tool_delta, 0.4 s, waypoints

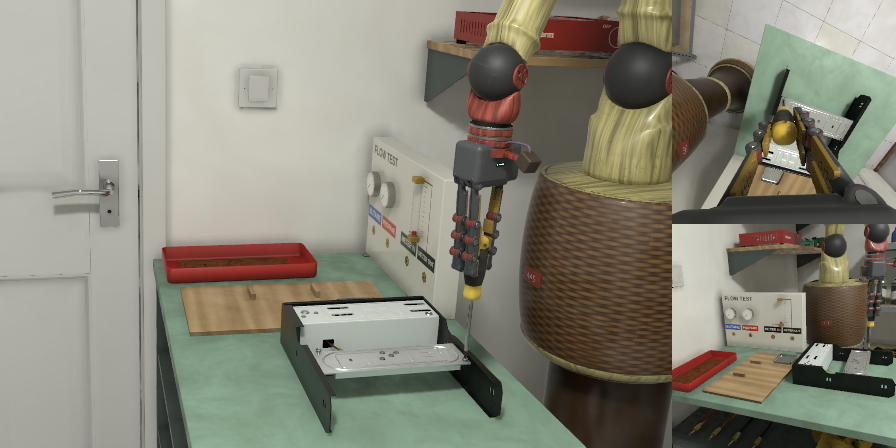R 233 391 1224, -1 100 1, -80 0 -60, 31. Camera 620, 1 27 96, 100 -5 0

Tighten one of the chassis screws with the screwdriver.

R500499504501499611491
